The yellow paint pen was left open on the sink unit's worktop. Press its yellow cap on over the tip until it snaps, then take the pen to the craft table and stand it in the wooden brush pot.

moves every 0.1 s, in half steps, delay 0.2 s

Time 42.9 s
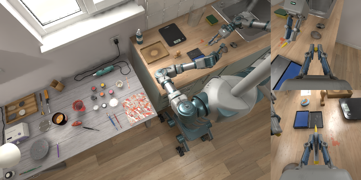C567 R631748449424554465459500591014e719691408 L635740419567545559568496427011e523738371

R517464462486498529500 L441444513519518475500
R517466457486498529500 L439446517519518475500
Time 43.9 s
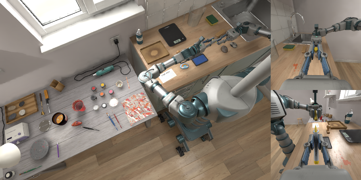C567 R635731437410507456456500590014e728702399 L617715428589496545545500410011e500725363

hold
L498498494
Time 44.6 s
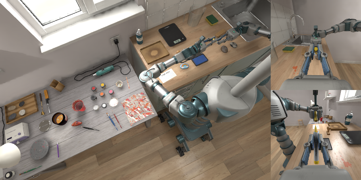C567 R635731437410506456456501590014e728701399 L618715428589495545545500410011e500726363

hold
hold
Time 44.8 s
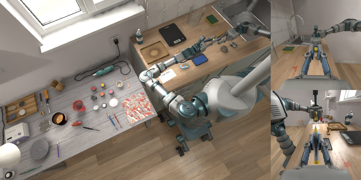C567 R634730436410506456456501590014e728701399 L618715428589495545545500410011e500726363

L501498497
R499492498 L501500494
R498490497 L502504496
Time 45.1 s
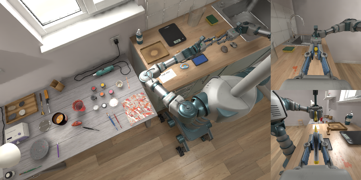C567 R634730436410506456456501590014e728701399 L618715428589495545545500410011e500726363

R494488494 L503504498
R493488493 L506504498
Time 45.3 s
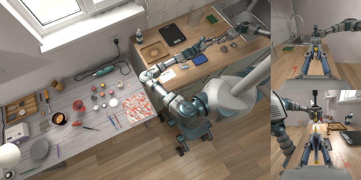C567 R634730437410506456456501590014e728701399 L618715427589495544545500410011e501726363

R493488493 L507506500
R493488493 L507506500
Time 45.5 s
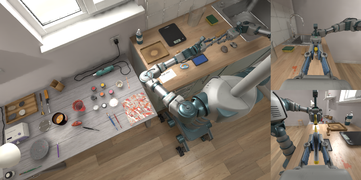C567 R634729436410506456456501590014e728701399 L618716428589495544545500410011e501727363

R493488493 L507504500
R493490493 L507504500
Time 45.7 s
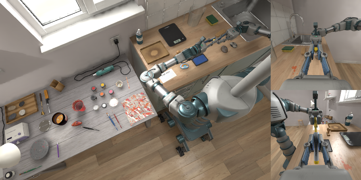C567 R633728436410506456456501590014e728701399 L619717428589495544545500410011e502728363

R493490493 L507504500
R490488492 L506504501
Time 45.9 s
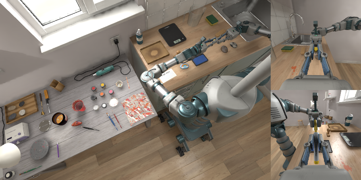C567 R632727436410506456456501590014e728701398 L620718429589495544545500410011e503728363

R490488492 L506504501
R488484489501500502500 L510508500
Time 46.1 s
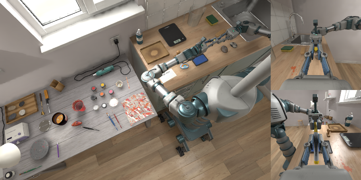C567 R632727435410506456456501590014e728701398 L621718429589495544545500410011e503729364

R499496496500500500500 L499496496500500500500
hold
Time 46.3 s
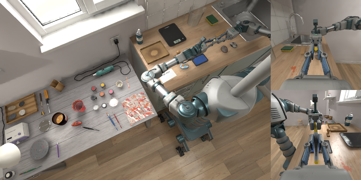C567 R632726436410507457456501590014e728701398 L621719429589494544544500410011e503729364

R498498497499500503500
hold
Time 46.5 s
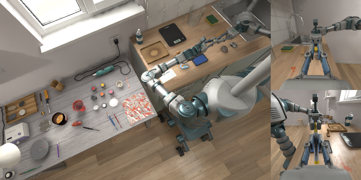C567 R632726435410507456456501590014e728701398 L621718429589494544544500410011e503729364

hold
hold
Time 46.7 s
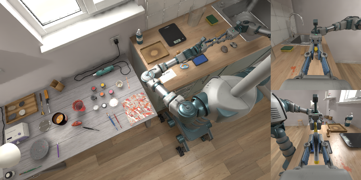C567 R632727435410506456456500590014e728701399 L621719429590495544544500410011e503729364

hold
L498494497
L497494495500500500500
R499498496 L497494495
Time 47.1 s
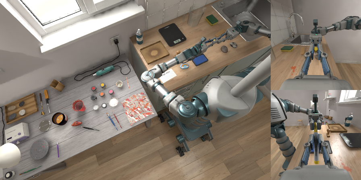C567 R632727435410506456456500590014e728701398 L621718429590495544544500410011e503729364

hold
R501498497500500500500
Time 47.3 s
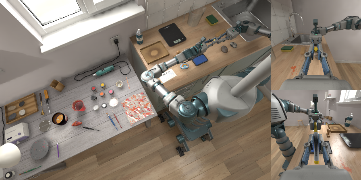C567 R631726435410506456456500590014e728701399 L620718429590495544544500410011e503728364

L498494497
R501498497500500500537
hold
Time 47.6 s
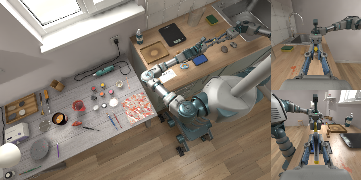C567 R631726435410506456456500590014e728701399 L620718429590495544544500410011e503728364

hold
hold
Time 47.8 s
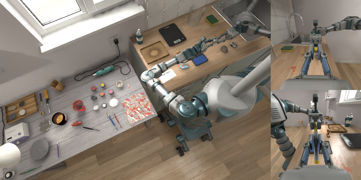C567 R631727435410505456456500590022e728701399 L620718429590495544544500410011e503728364

hold
hold
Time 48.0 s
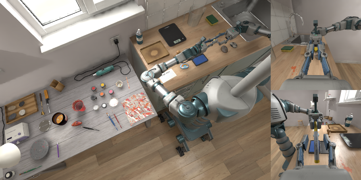C567 R632727435410505456456500590051e728701399 L620718429590495544544500410011e503728364

R501496497 L497496495
R504496499501502497500 L484484494496494501500
R508496502503504493500 L463474491492486503500
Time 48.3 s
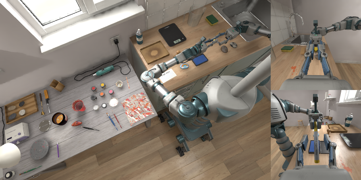C567 R632727435410506456456500590051e728701399 L620718429590495544544500410011e503728364

R514494503504504492500 L437474492491480504500
R518494505503506491500 L415480495488474503500
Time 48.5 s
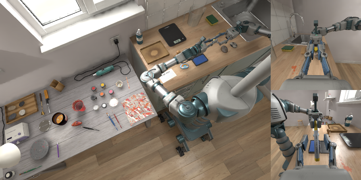C567 R632727436410506457457501590051e728701398 L619717428589496546546499411011e502730363

R519494507502506489500 L402486499486472505500e461514454
R521494505504506488500 L396490500486472505500e454496454
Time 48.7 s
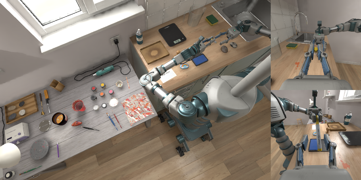C567 R634726436410510458458501591051e729703396 L612714428585499553552496415011e500734358

R521492505504506488500 L395490501483472504500e455488455
R521492505504506488500 L395492501483472504500e458484456
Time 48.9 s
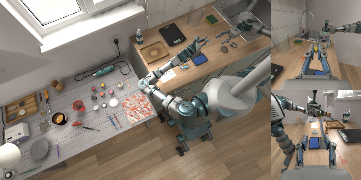C567 R636726438409514461461502592051e731704394 L602713428579504561561493421011e495737353

R519492504504506488500 L395492501485472506500e458478456
R521492503504506488500 L393492502485470506500e458472456
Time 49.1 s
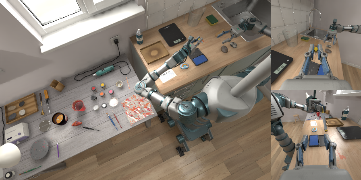C567 R639726439409520464463502593051e732707391 L587712428570511571571488431011e487735344

R520490501504506488500 L393490502485470506500
R520490501504506488500 L395490501485472506500
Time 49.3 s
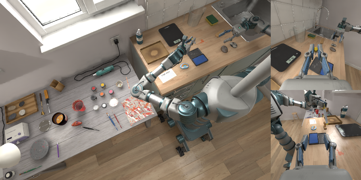C567 R641725439409523466465503594051e733708390 L578712428564515575577487437011e485733342

R520490501504506488500 L395492499485472506500
R519488499504506488500 L392492498485470506500
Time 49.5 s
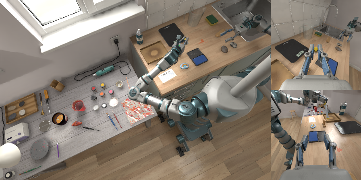C567 R644724440410529469468503595051e734711388 L564711429553522582585485450011e479728334

R519488497504506488500 L393492495485470506500e474462462
R519488497504506488500 L394492490485472506500
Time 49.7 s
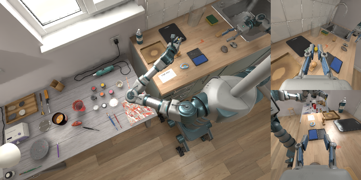C567 R646724441410534472471503596051e735712387 L552711429543528586590484460011e476725329

R519488497504506488500 L395492484485472506500
R519488497504506488500 L394494482485470506500
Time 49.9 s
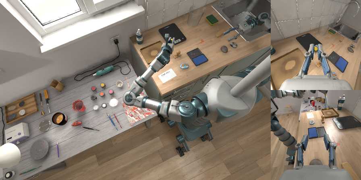C567 R648723441411538474473503596051e735714385 L540710429533534588594484471011e473721324

R518486495505506489500 L394496480485470506500
R518486495504506488500 L397498476483470507500e487470463
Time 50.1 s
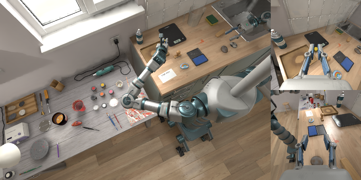C567 R650722440412541476475503597051e735715385 L532710427525539589597484479011e472720322

R517486493504506488500 L396496474483470507500
R518486490504506488500 L396494474483472504500
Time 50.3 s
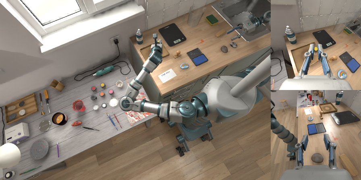C567 R653721440414546480479503598051e736716383 L517710425512546588599486494011e469715315

R519484492504506488500 L396496474485472506500
R519484492504506488500 L396496474485470506500
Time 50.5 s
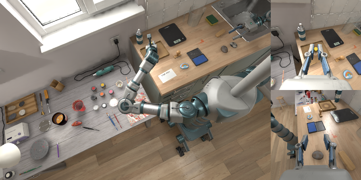C567 R655719440416551483481502598051e736717382 L506710422501552586599488506011e468712311

R518484490504506488500 L398496475485470506500
R517484489504506488500 L400496474485472506500
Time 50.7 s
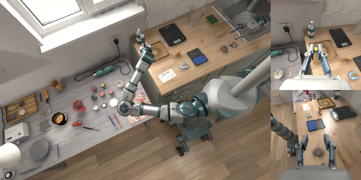C567 R657718439417554485483502599051e736717382 L497709420493555583598490514011e468711309

R515484490502504489500 L409496477486474505500
R513486491502504492500 L423496479489478505500
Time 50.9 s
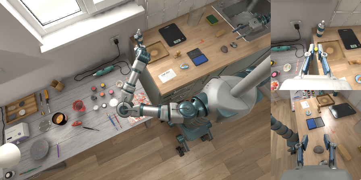C567 R659717439419558488486501599051e736717381 L486709418483560578596493526011e468710307

R510490493503504493500 L442496486492484506500
R506492494502502496500 L461498488493488504500
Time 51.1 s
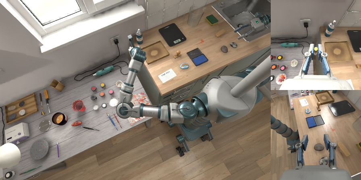C567 R661715438422561490488501599051e736718381 L476709415475564573593496535011e468709307

R502494496501500497500 L480498492
R501496497
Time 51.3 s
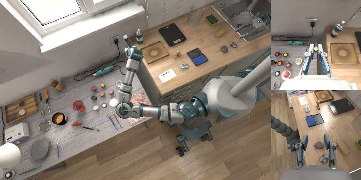C567 R662714437423563492489500599051e736718380 L469709414470566569591499541011e467708306

hold
hold
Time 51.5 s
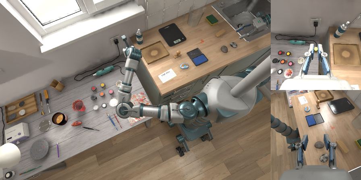C567 R662714437424564492489500599051e736718380 L466709413467567567590500544011e467708307

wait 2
B495504500
B487511500
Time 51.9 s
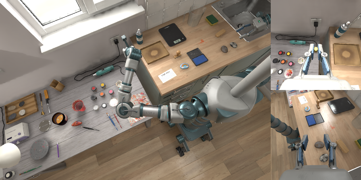C567 R662714437424564492489500599051e736718380 L466709413467566567590501544011e467708307

B479519500
B471526500
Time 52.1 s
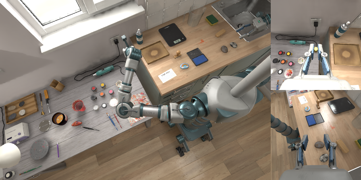C567 R662715436424564491489501599051e736718377 L467709412467567567590501544011e467708303

B464533500
B459537500
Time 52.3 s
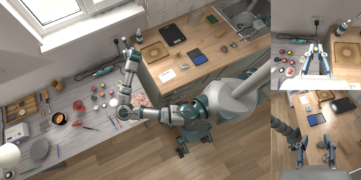C567 R662715432423564491489501599051e735718374 L466709408467567567590501544011e466708300

B455540501
B452541501
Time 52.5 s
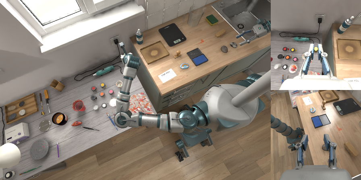C567 R658714421424564491489500599051e732717364 L462709397467566567590501544011e463708289

B451541500
B453540500
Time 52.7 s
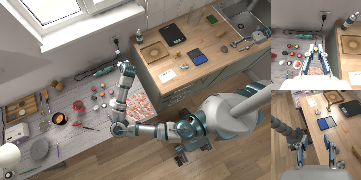C567 R653714408424564492489500599051e728717351 L457709383467566567590500544011e459708276

B456538500
B461534500
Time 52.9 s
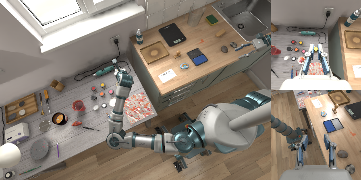C567 R650714394424564492489500599051e725718337 L454709369467566567590500544011e456708262

B467529501
B474523501
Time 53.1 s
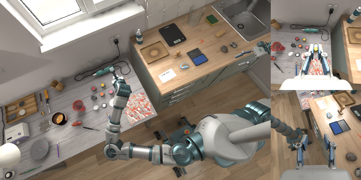C567 R647714381424564492489500599051e721718325 L451709356467566567590500544011e453708250

B482516500
B491508500
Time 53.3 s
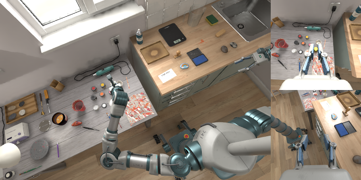C567 R644714371424564492489500599051e719718315 L448709346467566567590500544011e450708241

B498505497
B501509490
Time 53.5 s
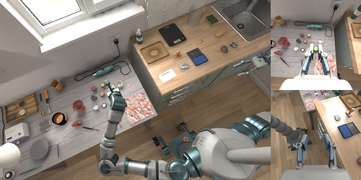C567 R642713365424565492489500599051e717718310 L446709340467566567590500544011e448708235

B501518481
B501529472
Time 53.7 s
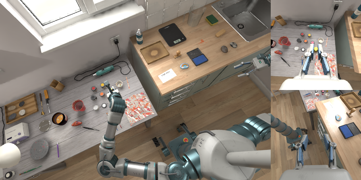C567 R642714364424564492490500599051e717718308 L446709340467566567590500544011e448708235

B502538463
B502546455
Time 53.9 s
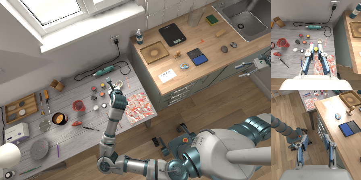C567 R644715363423564494492501600051e715718303 L448709345469567568591501541011e445708237

B503551448
B504556442
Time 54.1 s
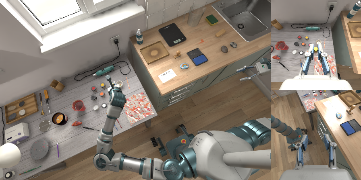C567 R644715356423564498498500600051e711717293 L447708349472566570593501536011e437708241

B505560436
B505564433
